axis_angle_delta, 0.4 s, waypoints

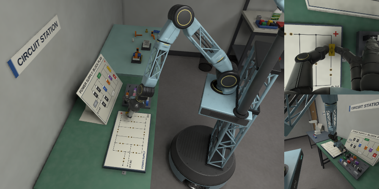R 633 296 40, 43 3 -90, 20 -98 6, 11, tips 0 -18 175, 30 105 172, 0 16 177, -30 106 172. Camera 243 1141 1127, 23 -68 -70, -94 -35 2

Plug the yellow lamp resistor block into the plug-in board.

position: -0.1 0.0 -1.0; rotation: 0.76 -0.51 0.40 0.1; gripper: 0.0; thumb: 0.0 2.8 -1.5; index: 0.0 0.6 -0.4; middle: 0.0 -4.4 -2.7; ring: 0.0 0.5 -0.4
